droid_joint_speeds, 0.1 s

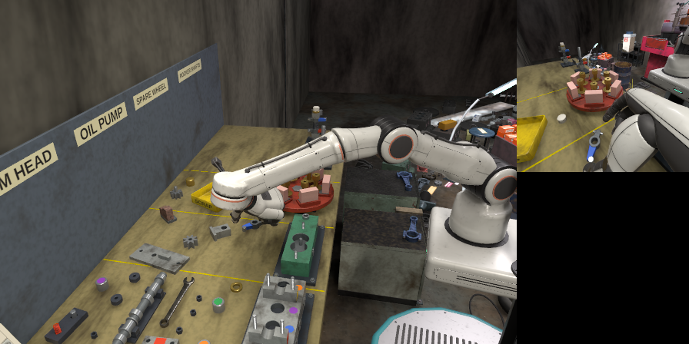R joints -36 57 49 -87 134 129, 686 221 70, 44 -37 -82, -65 -76 0, 63, tips 21 8 176, 21 124 178, 8 62 105, -14 57 94, -30 56 84. Torso joints 464. Camera 247 1145 737, 37 -81 -46, -92 -39 -4

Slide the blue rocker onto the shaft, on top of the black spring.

[0.06, 0.04, 0.07, 0.13, -0.22, 0.17, 0.58, 0.000, -0.038, 0.000, 0.000, 0.039, 0.000, 0.000, 0.000, 0.020, -0.010, 0.000, 0.010, 0.000, 0.000, 0.020, 0.000]
